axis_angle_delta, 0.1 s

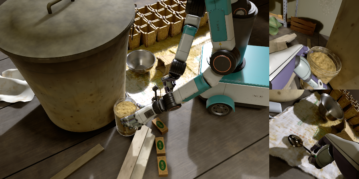R 276 108 37, -18 25 -95, 57 -76 -31, 19, tips 16 31 122, 23 64 123, 6 65 123, -8 31 78, -18 32 71. L 436 376 141, 75 -35 -57, -42 -91 0, 93, tips 15 16 120, 21 -108 117, 4 -110 120, -13 -110 117, -28 -107 95. Camera 183 1193 1204, 18 -67 -72, -98 -22 -4

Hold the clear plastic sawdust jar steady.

right position: 0.0 0.0 0.0; gripper: 1.9; thumb: 0.0 0.0 0.0; index: 0.0 0.0 0.0; middle: 0.0 0.0 -0.1; ring: 0.0 0.0 0.0; little: 0.0 0.0 0.1
left position: 1.0 -0.5 -0.4; rotation: 0.47 0.88 0.08 0.2; thumb: 0.0 -0.3 0.1; index: 0.0 1.0 0.4; middle: 0.0 1.1 0.3; ring: 0.0 1.0 0.2; little: 0.0 0.6 0.5
